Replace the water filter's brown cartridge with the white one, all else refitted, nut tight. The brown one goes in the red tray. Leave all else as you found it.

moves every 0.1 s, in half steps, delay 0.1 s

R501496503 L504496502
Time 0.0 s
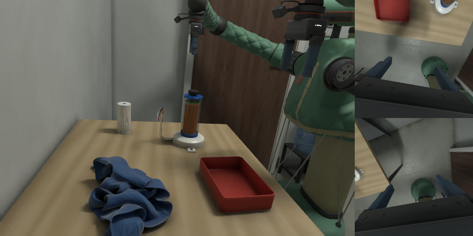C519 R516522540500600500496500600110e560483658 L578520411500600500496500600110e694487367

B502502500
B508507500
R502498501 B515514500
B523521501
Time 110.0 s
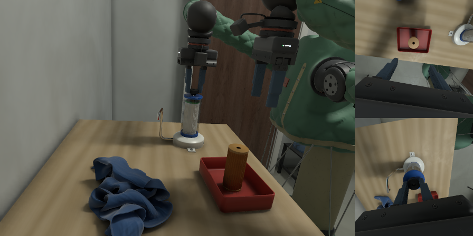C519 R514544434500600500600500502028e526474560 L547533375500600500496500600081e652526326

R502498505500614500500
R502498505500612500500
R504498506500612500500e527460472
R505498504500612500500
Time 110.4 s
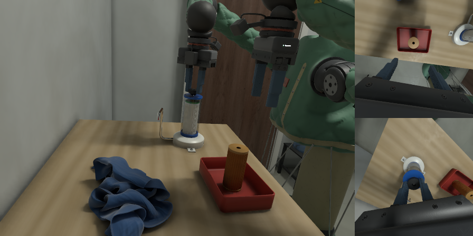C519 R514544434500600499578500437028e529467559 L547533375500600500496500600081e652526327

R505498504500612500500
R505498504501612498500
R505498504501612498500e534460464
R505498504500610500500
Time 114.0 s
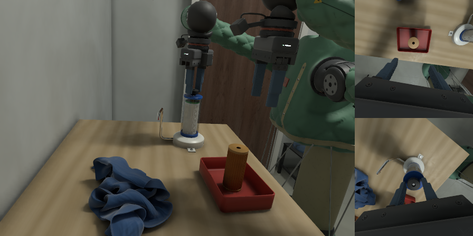C519 R514545434500600500545500589040e521486561 L547533375500600500496500600081e652527326

R503496503500388500500e490538487
R503496503500386500500
R501496503500388500500
R502498501500390500500
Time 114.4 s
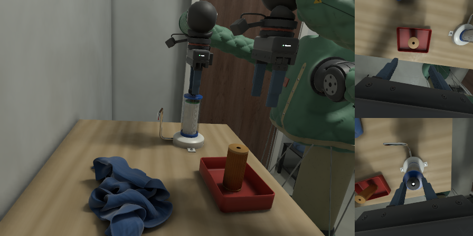C519 R514544434500600500477500597040e519491561 L547533375500600500496500600081e652527326

R502498501500390500500e495532487
R504498502500396500500
R501496503499434502500
hold
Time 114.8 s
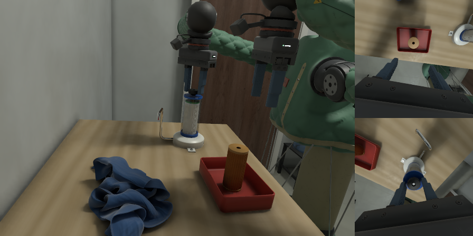C519 R514545434500600500416500554040e517498561 L547533375500600500496500600081e652527326

R503496503500496500500
R504496502500500500460
hold
R501498503
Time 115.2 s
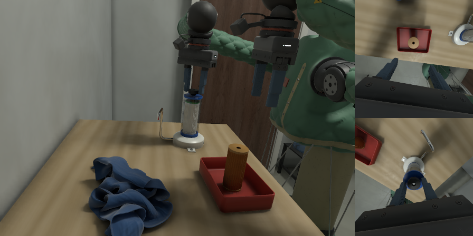C519 R514544434500600500415500552031e517498561 L547533375500600500496500600081e652527327

hold
R501498503500508500500
R501498503500544500500
R501498503500586500500
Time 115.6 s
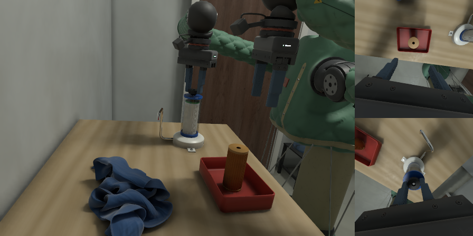C519 R514544434500600500421500561031e518497561 L547533375500600500496500600081e652527326

R501498503500608500500e507480488
R501498503500612500500
R501498503500612500500
R501498503500614500500
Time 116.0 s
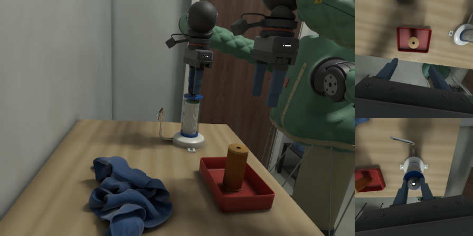C519 R514544434500600500477500597031e519493561 L547533375500600500496500600081e652527326

R501498503498612499500e509476489
R501498503498612499500
R500498504500614500500
R500498504500612500500
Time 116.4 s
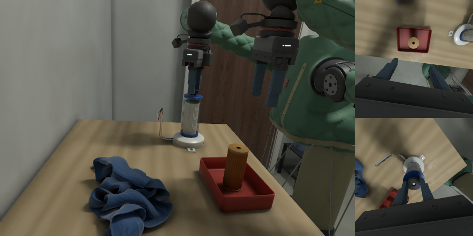C519 R514544434500600500553500585031e521487561 L547533375500600500496500600081e652526327

R502498505499614502500e514466486
R502498505500612500500
R502498505502610501500
R502498505502612501500e519466480
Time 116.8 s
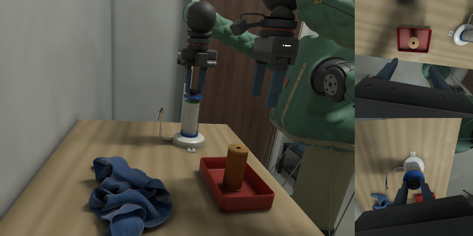C519 R514545434500600499599500512031e524477560 L547533375500600500496500600081e652526326

R502498505502614501500
R502498505502610501500
R502498505500612500500e523462475
R504498506500612500500
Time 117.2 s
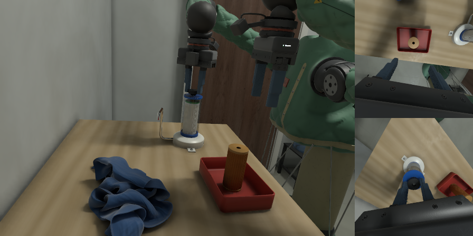C519 R514545434500600499583500445031e527471559 L547533375500600500496500600081e652526327

R504498506501612498500
R505498504501614498500
R505498504501610498500
R505498504500610500500e534458464
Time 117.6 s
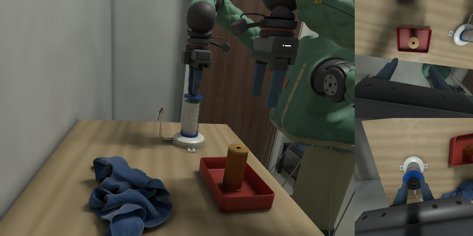C519 R514545434500600499519499402031e533461557 L547533375500600500496500600081e652526327

R505498504500612500500
R505498504500614500500
R505498504500614500500
R503496503501604498500
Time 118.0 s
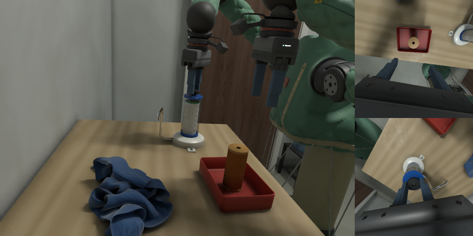C519 R514545434500600499436499423031e543448552 L547533375500600500496500600081e652526327

R503496503500570500500
hold
R503496503502504501500
hold
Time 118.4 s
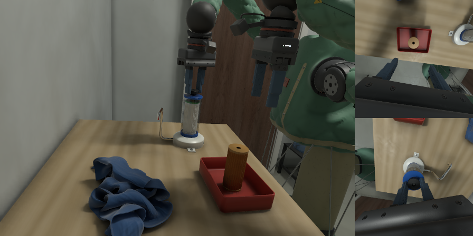C519 R514545434500600499416499446031e547444549 L547533375500600500496500600081e652526327

hold
R504496502500500500510
hold
hold
hold
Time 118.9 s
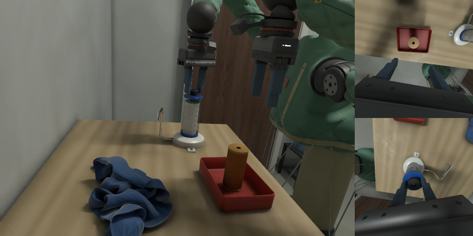C519 R514545434500600500416499447041e547444549 L547533375500600500496500600081e652526327

R501498503500492500500
R501498503500456500500
R501498503500416500500
R501498503500392500500e452558511
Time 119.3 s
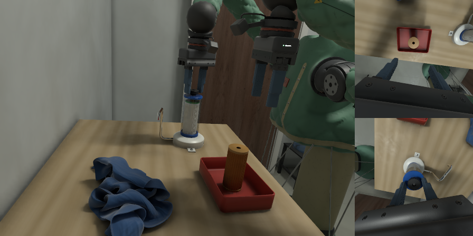C519 R514545434500600500428500430041e543448552 L547533375500600500496500600081e652526327

R501498503500390500500
R504496502500390500500
R504496502500390500500
R503496503499390502500
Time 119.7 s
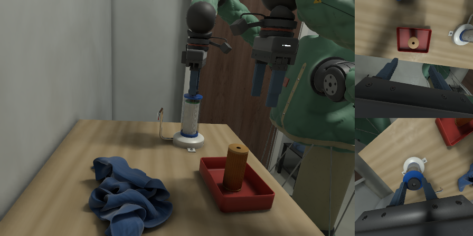C519 R514545434500600500489500401041e537455555 L547533375500600500496500600081e652526327

R503498503499386502500
R501498503500390500500e470556499
R501498503500388500500
R502498501500388500500
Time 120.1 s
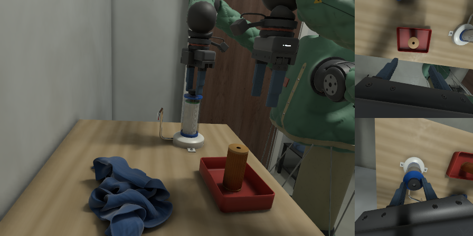C519 R514545434500600500563500422041e530466558 L547533375500600500496500600081e652527326

R504498502500390500500
R503498503500388500500
R503496503499390502500e480548490
R502496501499388502500
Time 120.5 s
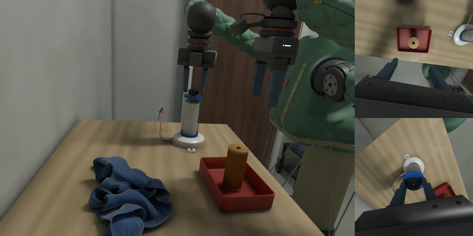C519 R514545434500600500600500501041e524478561 L547533375500600500496500600081e652527327

R502496501500388500500
R501498503500390500500
R501498503500388500500e487542488
R503498503500388500500
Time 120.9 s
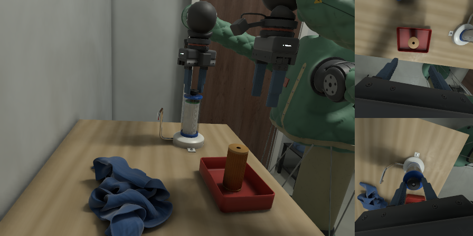C519 R514545434500600500577500564041e521484561 L547533375500600500496500600081e652527327

R504496502500388500500
R503498503500388500500
R501498503500390500500
R501498503500388500500e493532486
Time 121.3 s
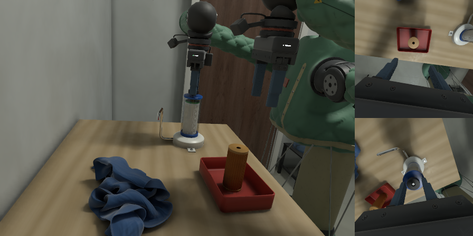C519 R514545434500600500507500600041e519491561 L547533375500600500496500600081e652527327

R502496501499388502500
R502496501499388502500
R503498503500394500500
R501498503500432500500
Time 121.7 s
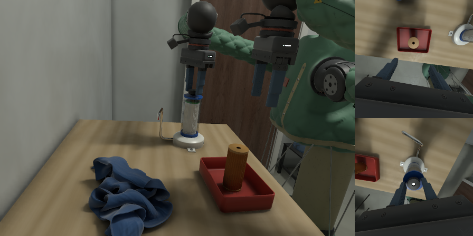C519 R514545434500600500427500568041e517498561 L547533375500600500496500600081e652527326

R501498503500474500500
R504496502
R504496502500500500460
hold
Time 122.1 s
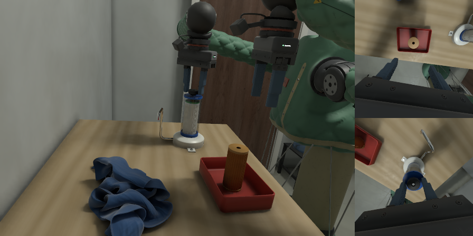C519 R514545434500600500414500552041e517499561 L547533375500600500496500600081e652527326

hold
hold
R501496503500508500500
R501496503500544500500
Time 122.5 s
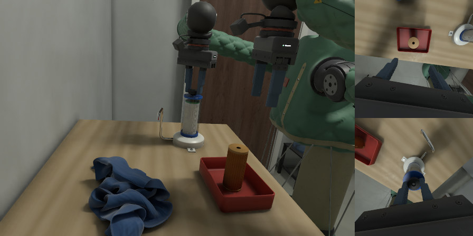C519 R514545434500600500415500552030e517499561 L547533375500600500496500600081e652527326

R501496503500584500500
R501496503500608500500e507478488
R501496503500614500500
R501496503500614500500
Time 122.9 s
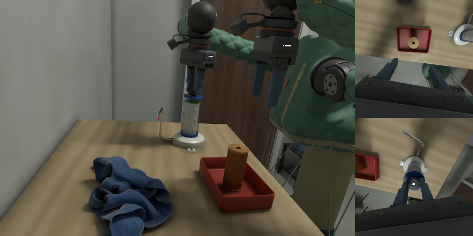C519 R514545434500600500459500591030e518494561 L547533375500600500496500600081e652527326

R501496503500610500500
R501496503500612500500e511472489
R500496504500612500500
R500496504502612501500
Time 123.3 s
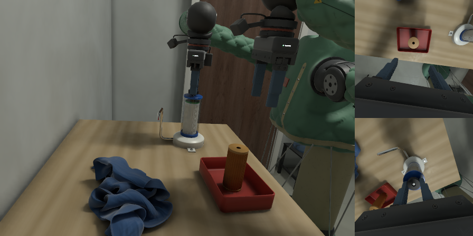C519 R514545434500600500526500596030e520489561 L547533375500600500496500600081e652527326

R500496504502612501500
R503496503500612500500
R503496503500610500500e516466483
R502496505502614501500
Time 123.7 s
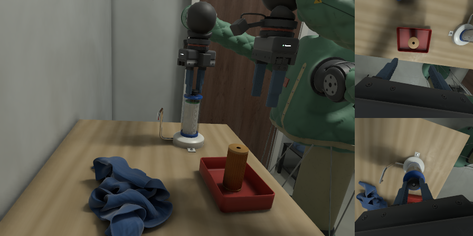C519 R514545434500600499587500550029e522483561 L547533375500600500496500600081e652527327

R502496505502612501500
R502496505502612501500
R503496503500610500500
R503496503500612500500e523462475
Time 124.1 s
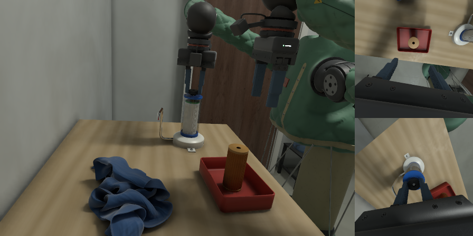C519 R514545434500600499593500463029e527472560 L547533375500600500496500600081e652527327

R503496503501612498500
R503496503501612498500
R503496503501610498500
R503496503500614500500e530458469
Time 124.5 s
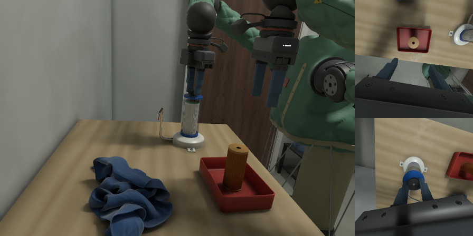C519 R514545434500600500538500408029e532462557 L547533375500600500496500600081e652527327

R503496503500612500500
R503496503500612500500
R503496503500612500500
R503496503500612500500e543460459
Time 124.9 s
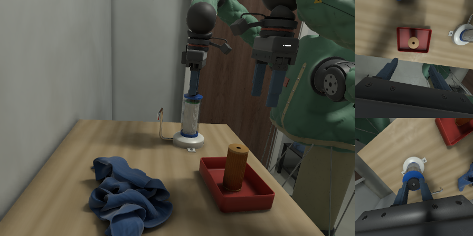C519 R514545434500600500470500405029e538454554 L547533375500600500496500600081e652526327

R503496503500602500500
R503496503500566500500
R503496503500526500500
hold
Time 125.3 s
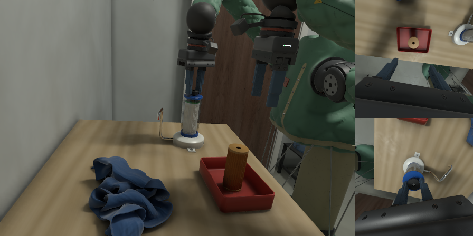C519 R514545434500600500417500444029e546445550 L547533375500600500496500600081e652526327

hold
R503496503500500500512
hold
hold
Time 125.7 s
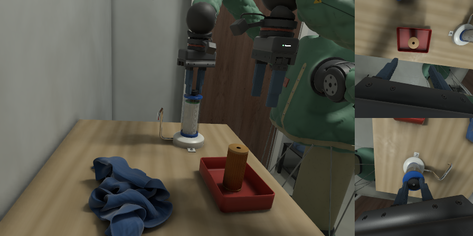C519 R514545434500600500416500447032e546445549 L547533375500600500496500600081e652526326

hold
R502496501500492500500
R502498501500456500500
R501498503500416500500
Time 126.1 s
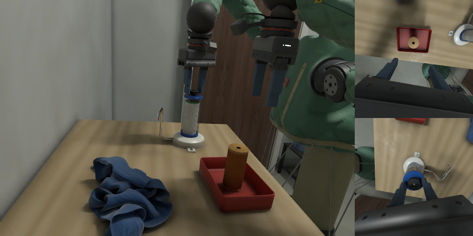C519 R514545434500600500422500437041e545446550 L547533375500600500496500600081e652526327

R501498503500394500500
R501496503500390500500
R504498502500388500500e458560507
R504496502500388500500
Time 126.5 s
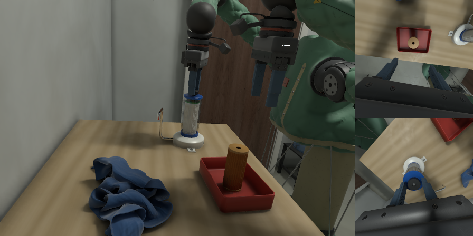C519 R514545434500600500479500402041e538454554 L547533375500600500496500600081e652526326

R504496502499388502500
R501498503499388502500
R501498503500388500500
R501498503500388500500e471558497
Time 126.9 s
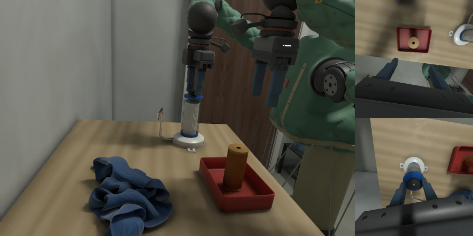C519 R514545434499600500554500416041e531464558 L547533375500600500496500600081e652527327

R501498503500386500500
R503496503500388500500
R504496502500390500500
R504498502500388500500e480548490
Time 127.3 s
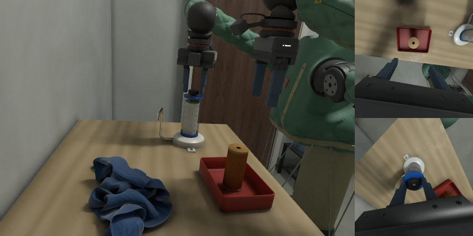C519 R514545434500600500598500480041e526474560 L547533375500600500496500600081e652527327

R502498501500388500500
R501496503500390500500
R503498503500388500500
R501498503500390500500e487542488
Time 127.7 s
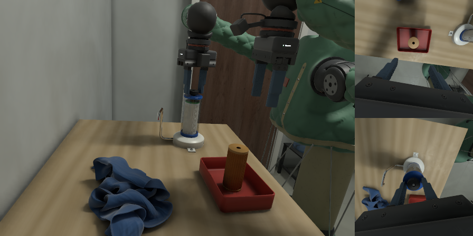C519 R514545434500600500583500556041e522483561 L547533375500600500496500600081e652527326

R501498503500388500500
R502496501500388500500
R504498502500388500500
R504496502500390500500
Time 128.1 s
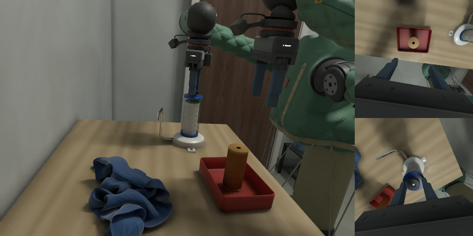C519 R514545434500600500508500600041e519491561 L547533375500600500496500600081e652527326

R503498503500388500500e494532489
R501496503499388502500
R501498503499390502500
R501498503500396500500
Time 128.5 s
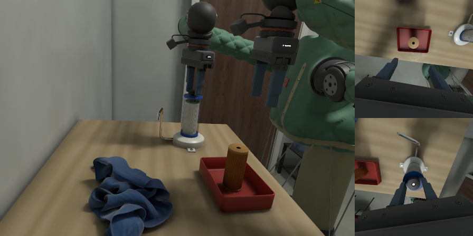C519 R514545434500600500435500576041e518497561 L547533375500600500496500600081e652527326

R501498503500430500500
hold
R504496502
R504494502500500500460
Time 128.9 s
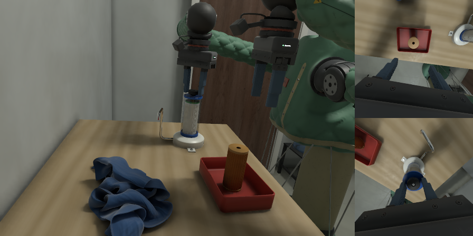C519 R514545434500600500415500552041e517499561 L547533375500600500496500600081e652527326

hold
hold
hold
R501498503500508500500
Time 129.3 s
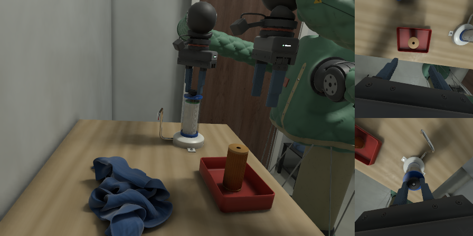C519 R514545434500600500414500552031e517499561 L547533375500600500496500600081e652527326

R501498503500546500500
R501498503500586500500
R501498503500606500500e507478488
R501498503500610500500
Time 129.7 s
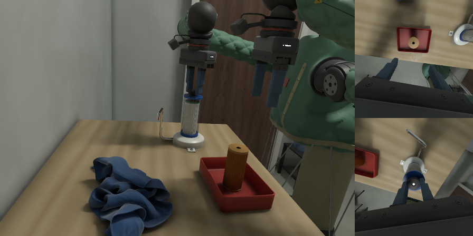C519 R514545434500600500450500587031e518496561 L547533375500600500496500600081e652527326

R501498503500612500500
R501498503500614500500
R501498503500612500500
R500498504500612500500e511472489
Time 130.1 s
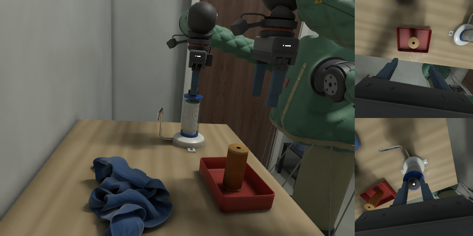C519 R514545434500600500526500596031e519490561 L547533375500600500496500600081e652526326

R500498504500612500500
R500498504500614500500
R500498504500614500500
R502498505500612500500
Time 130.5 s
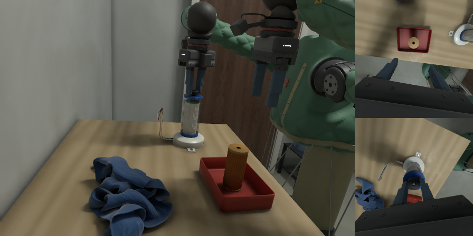C519 R514545434500600500588500548031e522483561 L547533375500600500496500600081e652526326

R502498505500612500500e516466483
R502498505502614501500
R502498505502612501500
R502498505501612498500
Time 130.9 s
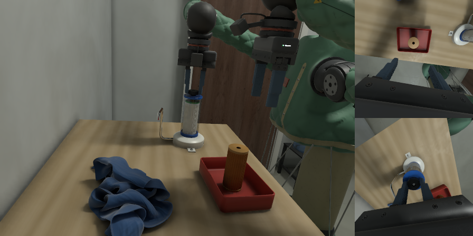C519 R514545434500600499598500480031e524477560 L547533375500600500496500600081e652526326

R504498506501610498500e522464479
R504498506501612498500
R504498506501612498500
R505498504501612498500
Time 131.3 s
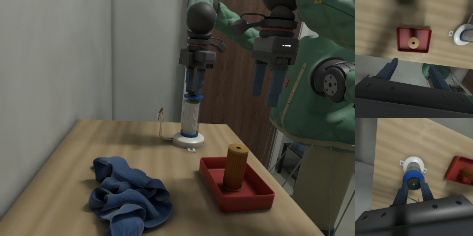C519 R514545434500600499555500416031e529467559 L547533375500600500496500600081e652526327

R505498504501612498500
R505498504500612500500
R505496504502598501500e532462465
R503496503502586501500
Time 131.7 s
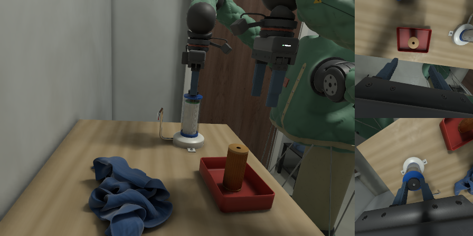C519 R514545434500600499482499402031e535458556 L547533375500600500496500600081e652527327

R500496504500578500500
R500496504500574500500
R500496504500576500500
R502496505500572500500
